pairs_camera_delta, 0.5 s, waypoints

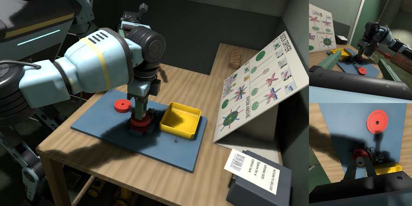R -40 26 640, -9 81 59, 30 -54 79, 26. L -50 -212 764, 22 65 -73, -94 -5 -34, 110. Camera 1317, 10 -80 -59

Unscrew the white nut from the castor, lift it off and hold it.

R: position x=+0 y=+0 z=+0 rotation rx=+6.0 ry=-50.8 rz=-36.9 grip=-26 | L: position x=+0 y=+0 z=+0
